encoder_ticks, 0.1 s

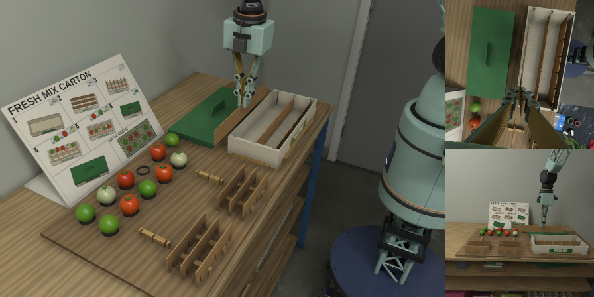R joints -27 25 122 -1 31 118, 584 274 172, 2 0 -100, -100 0 -2, 2. Torso joints 147. Base. Camera 161 1184 695, 39 -72 -58, -88 -48 1
1744,2338,3435,2032,2406,3389,2,147,0,0,2048

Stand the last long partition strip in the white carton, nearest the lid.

1789,2323,3467,2010,2396,3363,0,147,0,0,2048
